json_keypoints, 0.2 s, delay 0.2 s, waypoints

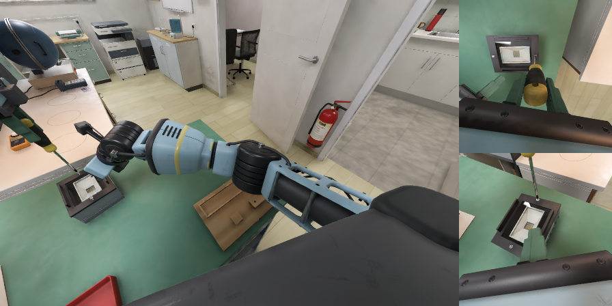R 558 271 127, 31 70 -64, 91 -41 -1, 0. L 626 372 242, -1 0 -100, 96 28 -1, 33. Base. Head -18 47. Camera 166 -24 500, 65 -21 -73, -31 -95 0
{"right": {"points": [520.7, 187.2, 204.3, 549.2, 275.1, 127.1, 567.4, 266.8, 127.0]}, "left": {"points": [627.9, 372.8, 361.7, 651.6, 379.9, 241.4, 600.7, 365.1, 242.1]}, "base": [0.0, 0.0, 0.000], "head": [-0.312, 0.816]}

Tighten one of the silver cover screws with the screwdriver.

{"right": {"points": [521.5, 187.2, 204.3, 550.1, 274.8, 126.8, 568.7, 266.3, 126.7]}, "left": {"points": [628.1, 374.9, 361.7, 633.0, 382.4, 241.7, 620.5, 366.4, 241.9]}, "base": [0.3, 0.5, 0.000], "head": [-0.309, 0.817]}
